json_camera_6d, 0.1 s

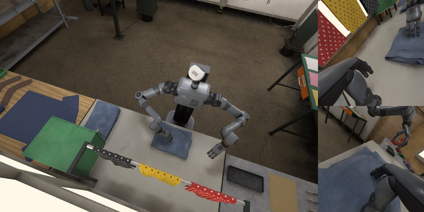R 63 286 1504, 0 53 85, 95 25 -17, 96, tips 17 -14 121, 29 105 124, 6 107 125, -18 107 121. L 448 382 1323, -5 51 86, 79 -51 35, 62, tips 17 -7 123, 27 -86 124, 6 -86 124, -16 -86 121. Base. Camera 2290, 5 -51 -86
{"right": {"position": [0.063, 0.286, 1.504], "rotation": [0.304, -0.807, 0.507, 0.953, 0.255, -0.165], "gripper": 0.096, "thumb": [0.017, -0.014, 0.121], "index": [0.029, 0.105, 0.124], "middle": [0.006, 0.107, 0.125], "ring": [-0.018, 0.107, 0.121]}, "left": {"position": [0.448, 0.382, 1.323], "rotation": [-0.612, -0.698, 0.372, 0.789, -0.507, 0.346], "gripper": 0.062, "thumb": [0.017, -0.007, 0.123], "index": [0.027, -0.086, 0.124], "middle": [0.006, -0.086, 0.124], "ring": [-0.016, -0.086, 0.121]}, "base": [0.000, 0.000, 0.000]}

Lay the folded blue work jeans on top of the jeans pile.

{"right": {"position": [0.064, 0.287, 1.507], "rotation": [0.303, -0.807, 0.507, 0.953, 0.254, -0.166], "gripper": 0.096, "thumb": [0.017, -0.013, 0.122], "index": [0.029, 0.106, 0.123], "middle": [0.006, 0.107, 0.125], "ring": [-0.018, 0.106, 0.121]}, "left": {"position": [0.448, 0.382, 1.323], "rotation": [-0.612, -0.699, 0.371, 0.789, -0.507, 0.346], "gripper": 0.062, "thumb": [0.017, -0.008, 0.123], "index": [0.027, -0.085, 0.124], "middle": [0.006, -0.086, 0.124], "ring": [-0.016, -0.086, 0.121]}, "base": [0.000, 0.000, 0.000]}
